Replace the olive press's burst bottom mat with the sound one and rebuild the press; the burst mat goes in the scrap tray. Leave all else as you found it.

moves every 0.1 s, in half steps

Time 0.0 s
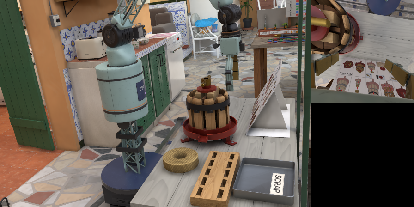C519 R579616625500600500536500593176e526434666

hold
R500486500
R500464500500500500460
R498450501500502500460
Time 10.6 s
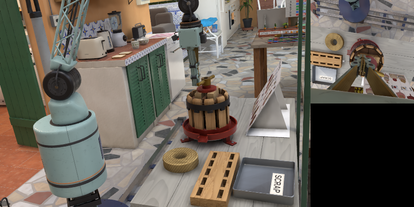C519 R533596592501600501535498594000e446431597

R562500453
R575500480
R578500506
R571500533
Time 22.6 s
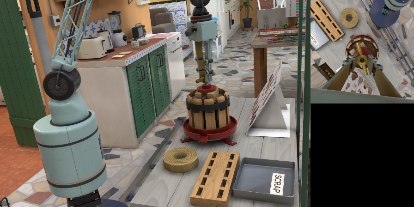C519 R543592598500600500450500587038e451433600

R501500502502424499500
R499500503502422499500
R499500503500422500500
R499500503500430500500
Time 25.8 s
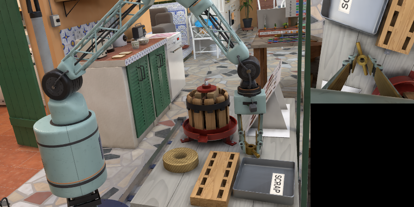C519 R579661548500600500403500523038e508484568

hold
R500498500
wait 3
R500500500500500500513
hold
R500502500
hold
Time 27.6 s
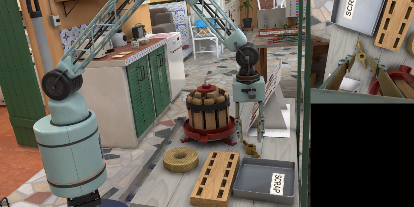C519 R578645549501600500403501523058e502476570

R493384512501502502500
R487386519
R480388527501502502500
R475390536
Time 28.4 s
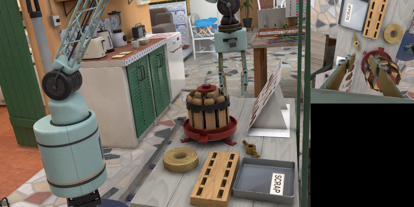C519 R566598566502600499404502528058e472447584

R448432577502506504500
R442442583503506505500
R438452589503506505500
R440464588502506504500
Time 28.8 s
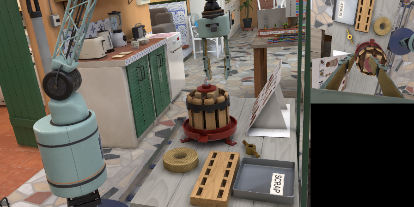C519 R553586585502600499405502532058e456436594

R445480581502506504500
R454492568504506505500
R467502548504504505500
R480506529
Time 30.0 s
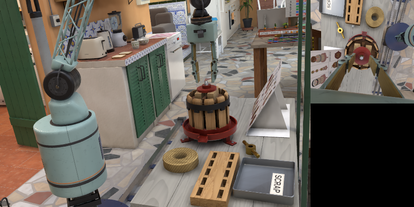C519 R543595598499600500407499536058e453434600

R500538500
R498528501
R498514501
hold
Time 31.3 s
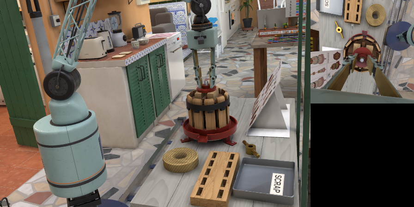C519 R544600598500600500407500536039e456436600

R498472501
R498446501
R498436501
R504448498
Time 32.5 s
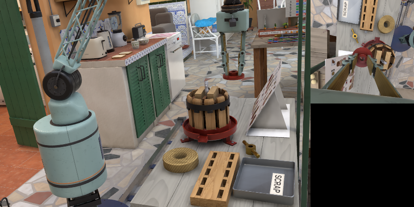C519 R574586579497600501407497536039e473446591

R571580453
R559594461
R546604472
R538610478
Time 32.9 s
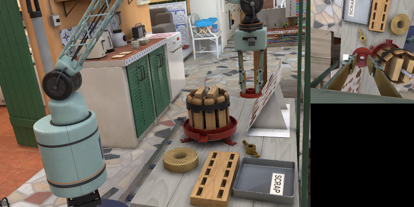C519 R588606571498600501407497536039e490460585

R527614483
R520614486
R514614491
R508616494
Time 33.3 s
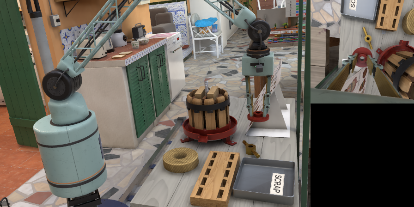C519 R593632567498600500407498536039e503474582

R505608496
R502596499
R499572503
R499550503
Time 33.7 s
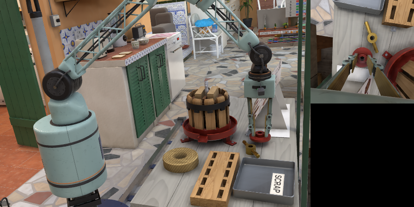C519 R594654567499600500407499536039e512486580

R498532501
R498524501
R498512501
hold
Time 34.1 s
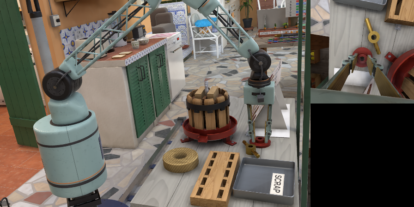C519 R594659567499600500407500536039e514489580

hold
R500496500
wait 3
R500500500500500500512
R500502500
hold
hold
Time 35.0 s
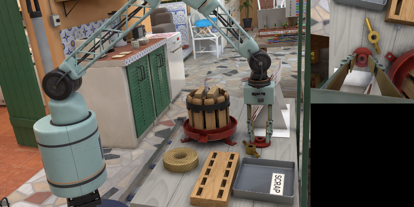C519 R594659567499600500407500536051e514489580

R500502500
hold
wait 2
R498490501500500500491
R498464501
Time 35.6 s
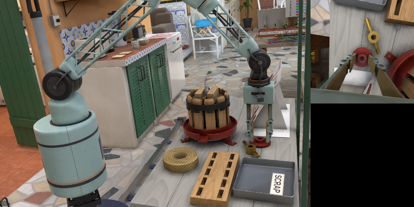C519 R593658567500600500407500536047e514488580

R499432503
R494404507
R486388513
R478382519
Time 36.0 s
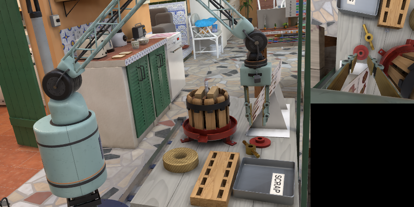C519 R591636569501600500407501536042e504476583

R472386526
R465390534
R459394539
R453398546
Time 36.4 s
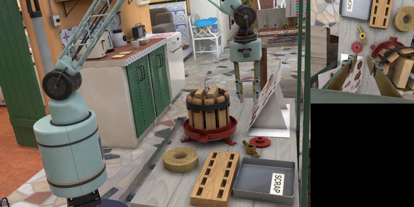C519 R583612577502600499407502536042e489459588

R446404550
R442410556
R438416560
R433426565
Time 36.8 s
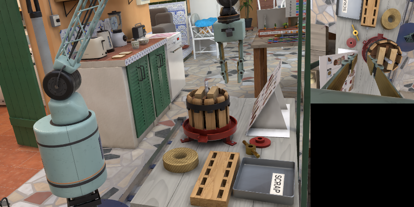C519 R570592589502600499407502536042e472445595

R429442566
R433466565
R442494556
R457524540
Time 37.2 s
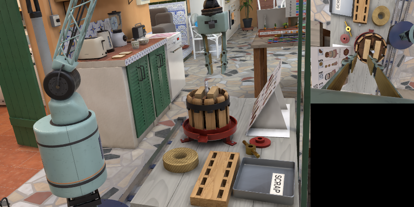C519 R556587602502600499407502536042e457436602

R472542526
R486546513
R494534505
R498518501
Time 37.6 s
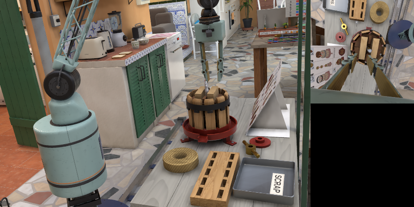C519 R553595604500600500407500536042e460438603

hold
hold
hold
R501526502
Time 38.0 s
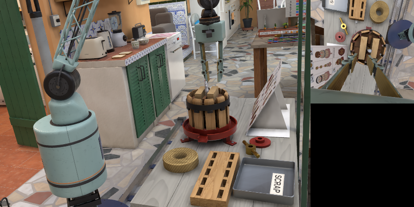C519 R553596604500600500407500536042e460438603

R501552502
R503556501
R500538500
R500518500
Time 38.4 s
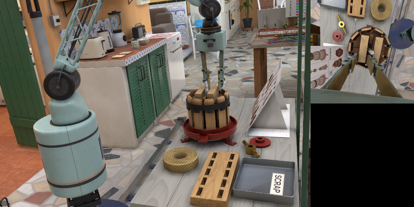C519 R553606604499600500407499536042e466442603

hold
hold
R500500500500500500475
hold
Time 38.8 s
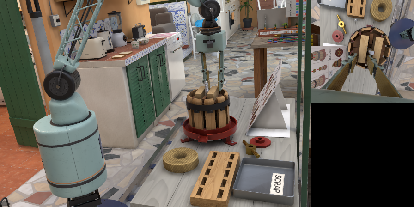C519 R553606604499600500407500536042e467442603

hold
hold
hold
hold
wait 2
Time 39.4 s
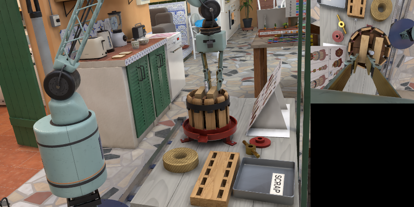C519 R553606604500600500407500536029e467442603

R500478500
R502456499
R507450497
R519460493
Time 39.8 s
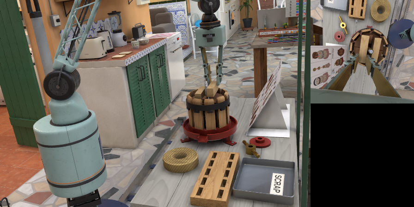C519 R554599604500600500407500536029e463439603

R533458495
R538448502
R526442519500500500500
R504442538
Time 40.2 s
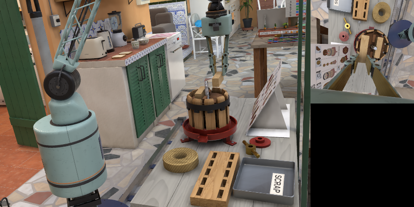C519 R561588605499600501407499536029e462439603

R476450562
R456462580
R441486592
R433510593
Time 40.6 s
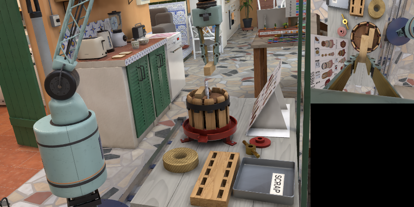C519 R552580622501600499407501536029e451434610

R432536587
R435556579
R444578568
R450592559
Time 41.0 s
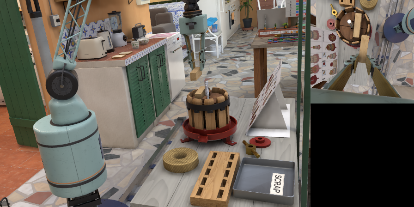C519 R538592639501600499407501536029e448433618

R458602546
R466606536
R474614530
R480616523
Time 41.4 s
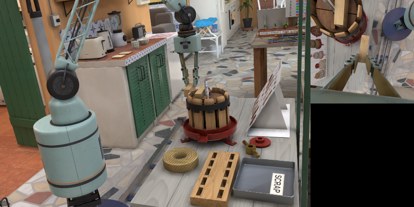C519 R530615648499600499407500536029e459439626

R485618516
R487616510
R494608505
R496594502
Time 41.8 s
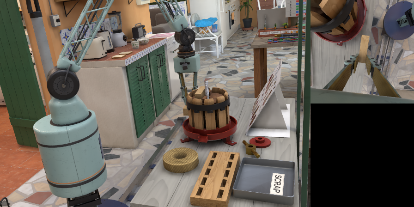C519 R527640651499600500407499536029e476452634

R498572501
R497552499
R497536499
R500528500
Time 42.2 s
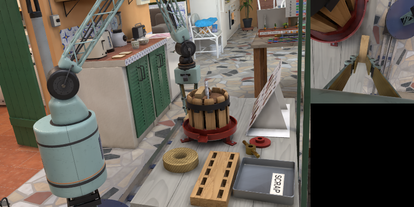C519 R527653651500600500407499536029e485460637

R500514500
hold
hold
R500500500500500500511
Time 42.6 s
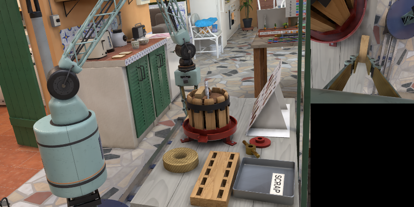C519 R527655651500600500407500536029e486461637

R500500500
hold
hold
hold
R500498500
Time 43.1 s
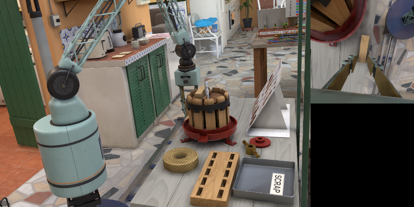C519 R527655651500600500407500536040e486461637

R500484500500500500503
R500458500
R501424497
R502396495
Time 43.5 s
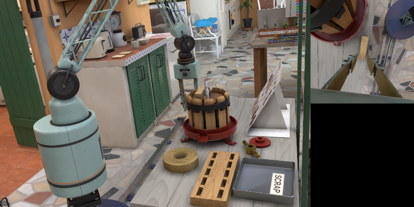C519 R527643651500600500407500536043e479454635

R504384489
R505382482
R509384472
R511386462
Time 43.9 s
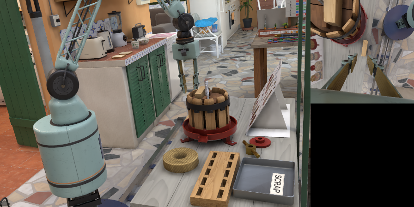C519 R529617646501600501407501536043e461440626

R515394451
R520400435
R525416417
R530438404
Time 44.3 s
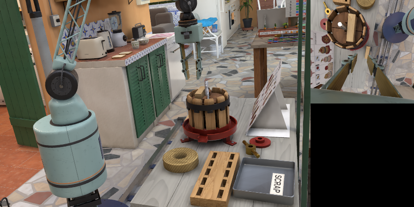C519 R534596631501600502407500536043e448432615

R532462399
R529486402
R525504422
R517516446
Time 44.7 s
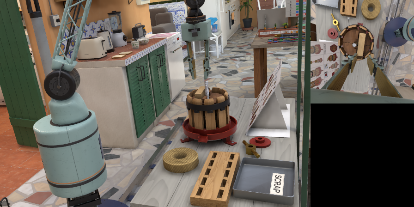C519 R540594612499600502407499536043e449432606

R508514470
hold
hold
hold
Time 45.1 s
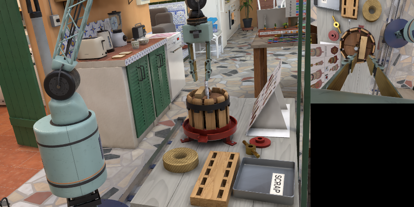C519 R540595609500600501407499536043e451433605

hold
R502518499
R502536499
R502544499
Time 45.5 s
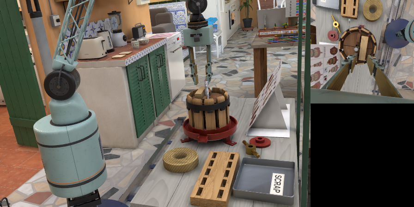C519 R541600609499600500407499536043e454435605

R498538501
R500530500
R500522500
R500512500
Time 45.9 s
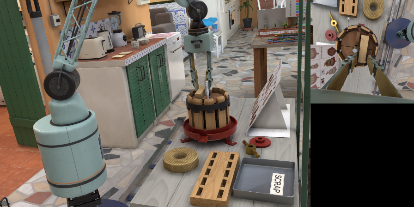C519 R540606609499600500407499536043e458437605

hold
hold
R500500500500500500475
hold
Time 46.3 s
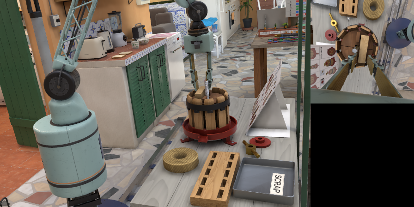C519 R540606609500600500407500536039e458437606

hold
hold
hold
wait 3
R500476500
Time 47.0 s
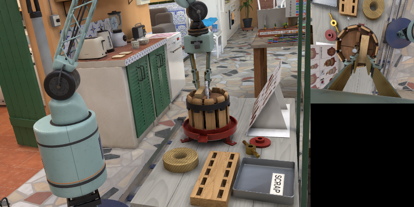C519 R540606609500600500407499536029e459437605

R498454501
R490452502
R485462509
R473456523
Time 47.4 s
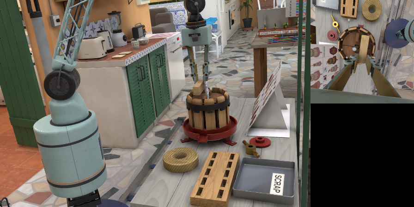C519 R539597610500600500407500536029e451433606

R470444536
R489440543
R520442548
R553452552
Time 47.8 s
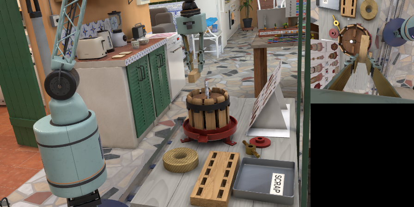C519 R537584619501600499407501536029e442429609

R579466556
R598490553
R607514549
R605542541
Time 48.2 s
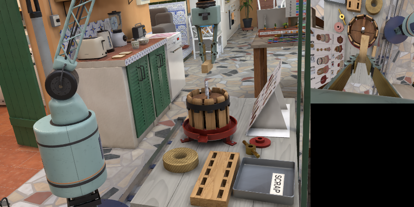C519 R556581631498600499407498536029e457437615

R597564536
R585582531
R573594523
R559604518501500493500
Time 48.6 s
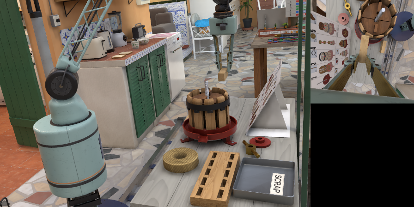C519 R574597638497600500407497536029e478451620

R549612515
R538616511
R529618506
R521618503
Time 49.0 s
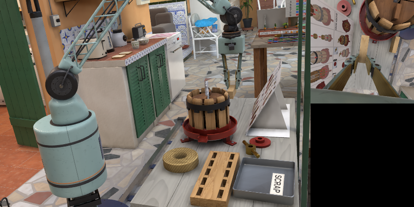C519 R583622641498600500407498536029e494465624

R517618503
R510612502
R504598500
R502574499
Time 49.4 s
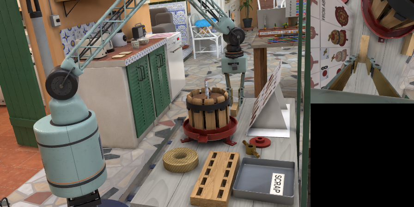C519 R586646642499600500407499536029e505477626

R499554498
R499536498
R499526498
R500514500
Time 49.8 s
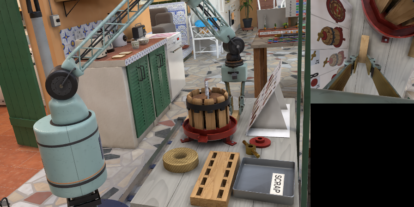C519 R585655641500600500407500536029e509482627

R500504500
hold
hold
R500500500
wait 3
R500500500500500500511
